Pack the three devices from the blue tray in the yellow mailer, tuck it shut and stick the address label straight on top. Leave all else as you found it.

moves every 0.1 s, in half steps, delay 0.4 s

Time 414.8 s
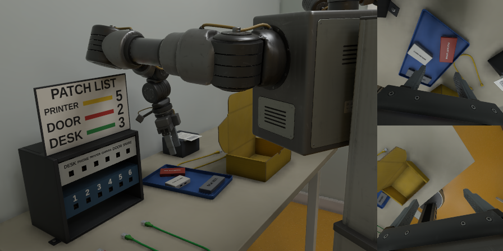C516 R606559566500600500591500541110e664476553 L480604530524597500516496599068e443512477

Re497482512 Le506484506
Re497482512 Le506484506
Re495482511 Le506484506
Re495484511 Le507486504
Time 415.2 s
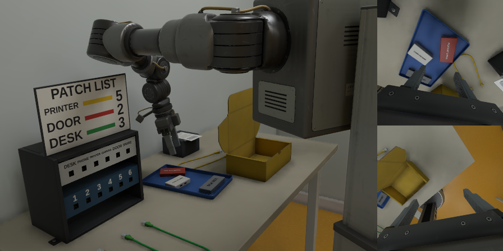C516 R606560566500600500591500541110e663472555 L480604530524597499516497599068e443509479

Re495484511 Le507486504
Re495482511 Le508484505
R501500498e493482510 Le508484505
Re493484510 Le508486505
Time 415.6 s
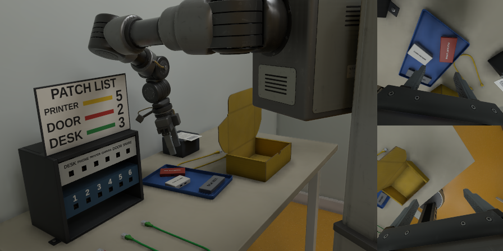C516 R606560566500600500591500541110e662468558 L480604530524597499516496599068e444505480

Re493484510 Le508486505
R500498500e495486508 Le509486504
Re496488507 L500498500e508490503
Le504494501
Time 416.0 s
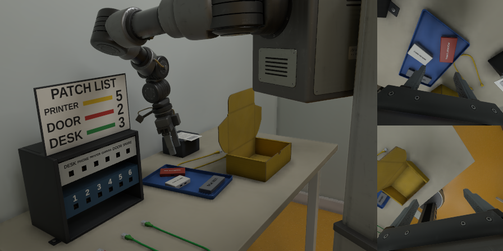C516 R606560566500600500591500541110e661465560 L480604530524597499516497599068e446502481

Re498492503 Le503492502
hold
hold
hold
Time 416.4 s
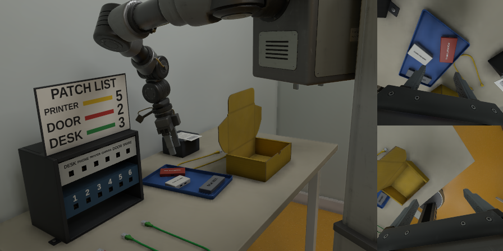C516 R606560566500600500591500541110e660462562 L480604530524597499516497599068e448500482

hold
L483534515498488518500
L470572528497476534500
L470596528496474538500
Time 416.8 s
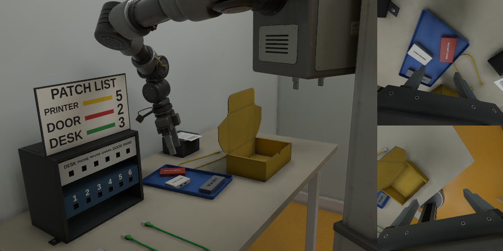C516 R606560566500600500591500541110e659461562 L480604530524597500516496599068e449499482

L481594518499480528500
L490578508501488517500
L494556501
L496530499
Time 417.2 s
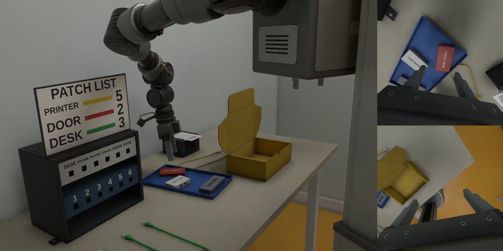C516 R606559565500600500591500541110e659461562 L477613533510599500507499600068e454503486

L498514499500500500479
hold
hold
hold
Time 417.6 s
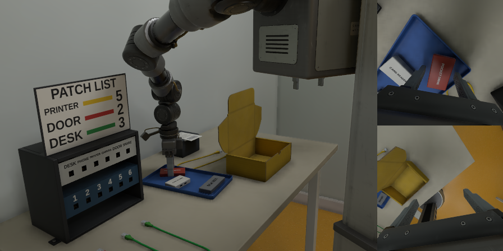C516 R606560566500600500591500541110e659461562 L475627535500600500499500600068e464514491

hold
hold
L498498499500500500496
hold
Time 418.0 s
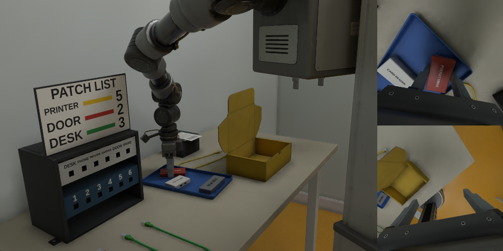C516 R606560566500600500591500541110e659461562 L475628535500600500500500600051e465516491

hold
hold
L507464490500500500504
L519432479
L535416461500498500500
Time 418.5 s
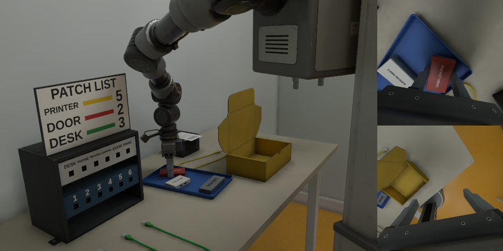C516 R606559566500600500591500541110e659461562 L474628535500600500500500600050e465516491

L554424442500494500500
L566430433500494500500
L568436432498494499500
L573442433498492499500
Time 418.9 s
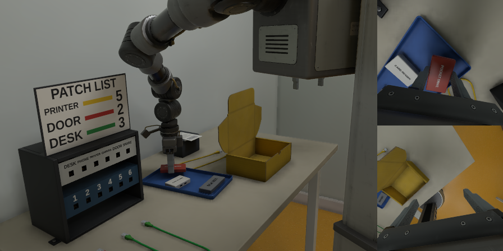C516 R606560566500600500591500541110e659461562 L476621534500600500500500600050e461510490

L579446437498490499500
L589450444498484499500
L600456458498480499500
L607466475497474501500
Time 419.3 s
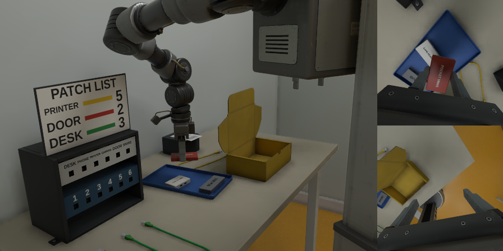C516 R606559566500600500591500541110e659461562 L488607521500600501496499600050e452502486

L614476494499468502500
L614488512500464500500e594504564
L614498527500460500500e605488566
L608506540500458500500e606494557
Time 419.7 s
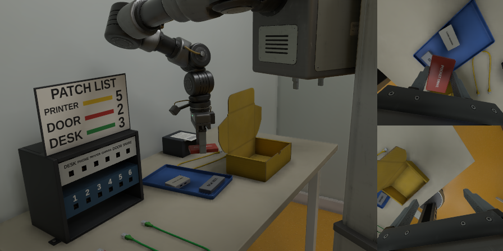C516 R606559566500600500591500541110e659461562 L505597510500600501486499599050e455499489

L602512548500454500500e605510545
L588524563501452498500
L572532576501450498500
L553540580501454498500
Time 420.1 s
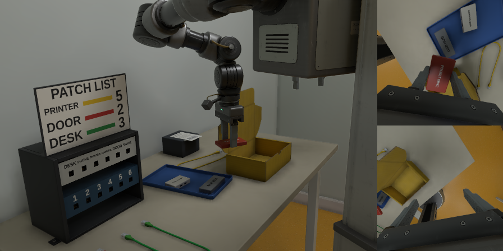C516 R606559566500600500591500541110e659461562 L527594511500600500463500593050e474499502

L537542575503460499500
L521540552502472501500
L509532530502484501500
L501518513
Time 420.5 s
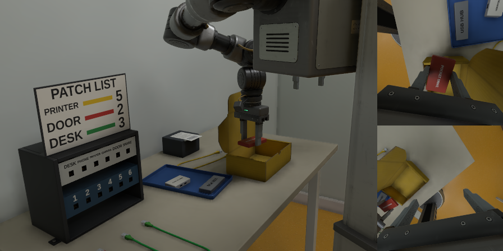C516 R606559566500600500591500541110e659461562 L546598523500600500434500576050e493503508

L498506503
hold
hold
hold
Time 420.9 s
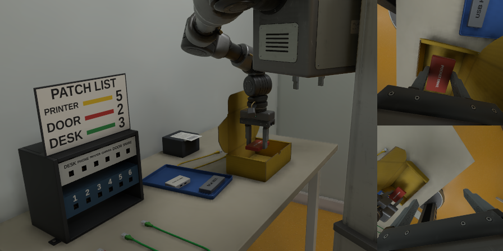C516 R606560566500600500591500541110e659461562 L552606534500600500420500560050e504509509

hold
hold
L500500500
hold
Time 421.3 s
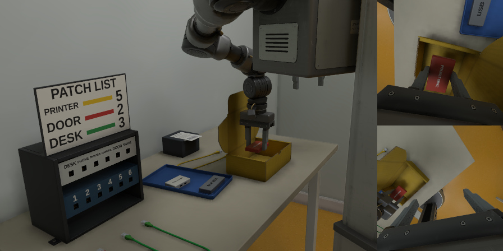C516 R606559566500600500591500541110e659461562 L551607534500600500420500560050e504509509

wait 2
L500532500
L498562499
L499582497
L498576499
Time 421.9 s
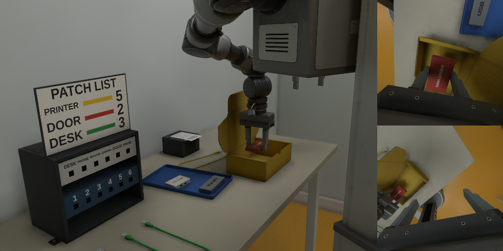C516 R606559566500600500591500541110e659461562 L552607534500600500420500560050e505509509

L500562500
L500544500
L500526500
L500514500500502500510
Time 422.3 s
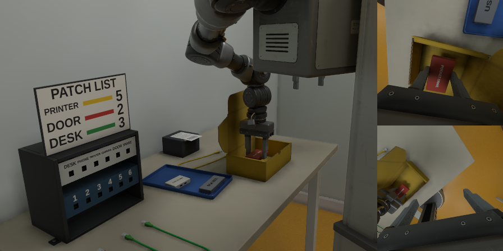C516 R606559566500600500591500541110e659461562 L551617534500600500420500560050e508516507

L500504500500500500508
L501498498
hold
hold
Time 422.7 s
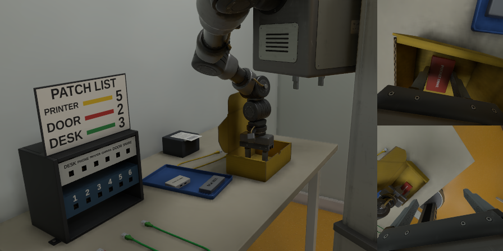C516 R606559566500600500591500541110e659461562 L551627534500600500420500560050e512522504

hold
hold
hold
L500456500
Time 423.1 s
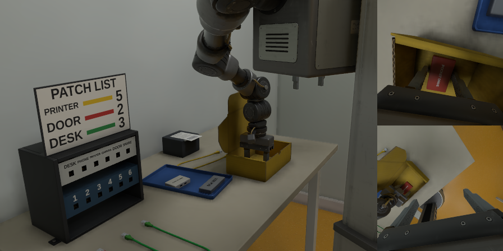C516 R606559566500600500591500541110e659461562 L552627534500600500420500560058e512522504

L498414499500500500503
L493392486500502500500
L485404464497502501504
L475426436496502502500
L465452415495500504503e440470497
L450468408495500504500e440462497
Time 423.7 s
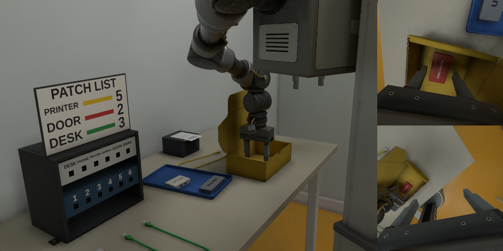C516 R606560566500600500591500541110e659461562 L551617534500600500420499560061e508517506

L436472412495502504503e436462492
L421474424492502504500e427470483
L409476435492502504503e418474475
L398478448492500504500
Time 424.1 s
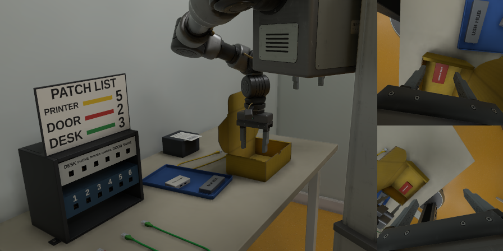C516 R606560566500600500591500541110e659461562 L546603521498600499420499560068e496509508

L393480459492502504500
L392490472491502506500
L389500483490502508500
L393514499487502508500
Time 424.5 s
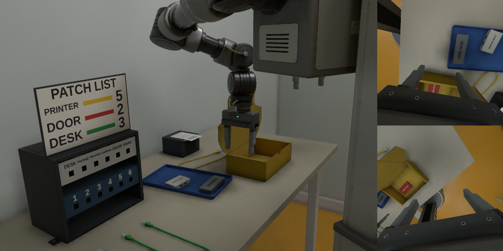C516 R606560566500600500591500541110e659461562 L530598507495600495421499561074e482502505

L394526516486504510500
L399540530485504512500
L408548535487504513500
L425554534489504510500
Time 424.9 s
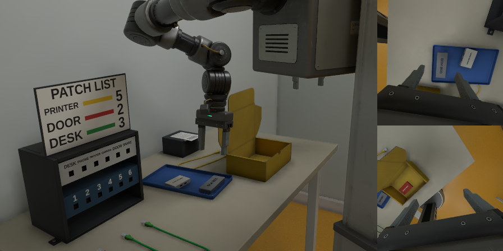C516 R606559566500600500591500541110e659461562 L508597502491599489422500562074e465498497

L441556528490502508500
L460550517494502506500
L483536508
L493518503
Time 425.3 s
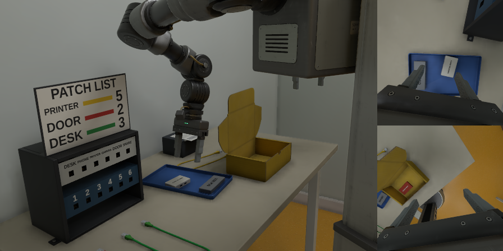C516 R606559566500600500591500541110e659461562 L488605508483597480423500564074e462499494

hold
L502500501
hold
hold
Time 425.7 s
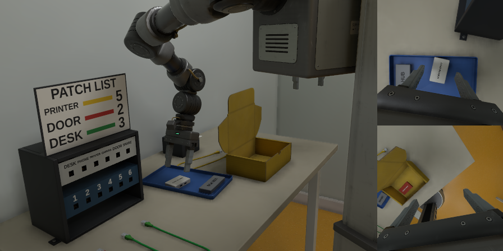C516 R606560566500600500591500541110e659461562 L481614511480595476424500565074e466506495

hold
L500526500500500500496
L499552502
L500560500e522556493
L499548502
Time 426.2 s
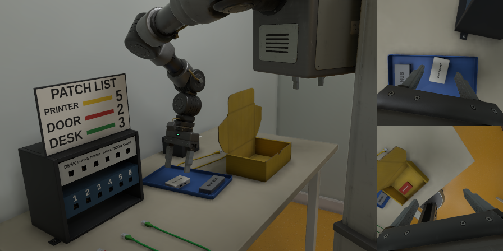C516 R606560566500600500591500541110e659461562 L481614511480595477424500565074e466506495

L500530500
L500516500
hold
hold
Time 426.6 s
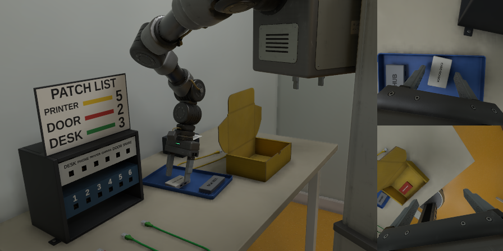C516 R606559566500600500591500541110e659461562 L481623512480595476424500565070e469513495

L501498498500500500475
hold
hold
hold
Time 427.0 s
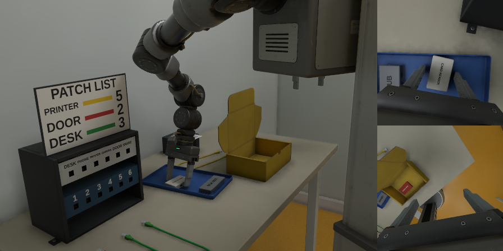C516 R606559566500600500591500541110e659461562 L481627512480595477424500565070e471517494

hold
hold
hold
hold
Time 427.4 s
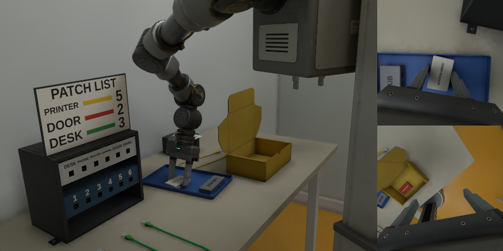C516 R606559566500600500591500541110e659461562 L481626512480595477424500565049e471516494

L512466496505488503504
L527434491509472504500
L549426484518450505500
L569440476523430505500e471472490
L582448477527416506500e487472501
L587454480526414505500e501476510
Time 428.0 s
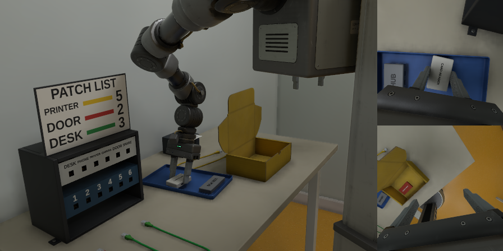C516 R606560566500600500591500541110e659461562 L484620511480596478419497558048e467513493

L591460488523414501500e516476520
L597462494523414498500e528482526
L603462503521412497500e541484532
L604466509519412496500e552486537
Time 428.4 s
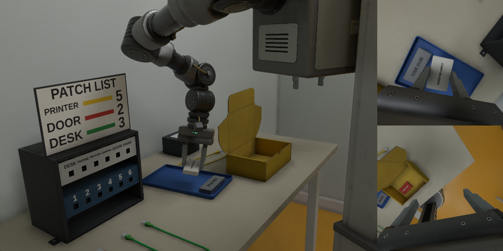C516 R606559566500600500591500541110e659461562 L496610507486598486402488515048e463508492

L607470520519410493500e558494536
L603474529518412490500e561490535
L596482544515412488500e560490532
L587490557514412485500e556500525
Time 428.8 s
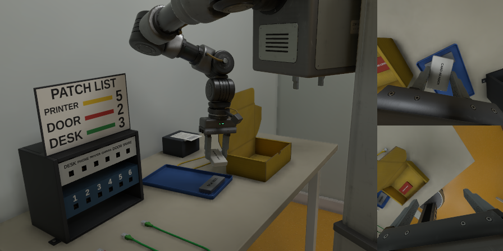C516 R606559566500600500591500541110e659461562 L516602506493600495411491456048e468504497

L581498570514410483500e548518515
L575504578512412482500e547528509
L569510588510412481500
L564514592510414478500
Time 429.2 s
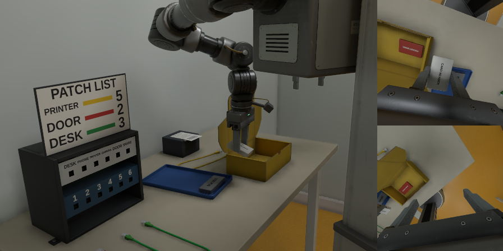C516 R606560566500600500591500541110e659461562 L536598513499600505452504412048e481502504

L560518599509414475500
L558520601508416474500
L553522594505422474500
L544520582504432476500
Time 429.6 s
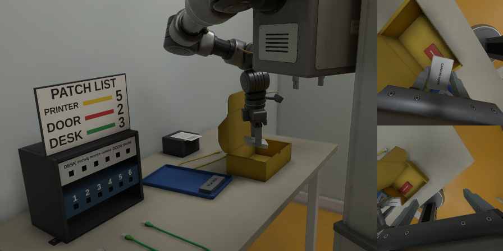C516 R606559566500600500591500541110e659461562 L551599529506599514513513402048e491507507

L533518562505448482500
L521514540503466488500
L510508518502484494500
hold
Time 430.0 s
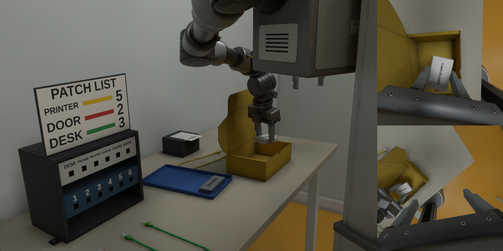C516 R606559566500600500591500541110e659461562 L563603548513596523565509425048e501516506

hold
hold
hold
L498532499
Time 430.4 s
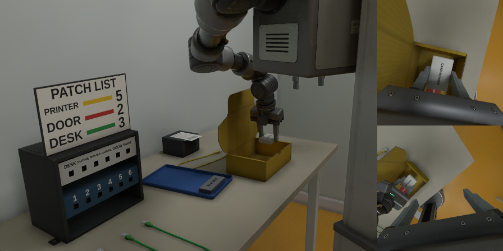C516 R606559566500600500591500541110e659461562 L567605555515595527580504440048e507520505

L498562499
L499582497
L498578499
L498564499
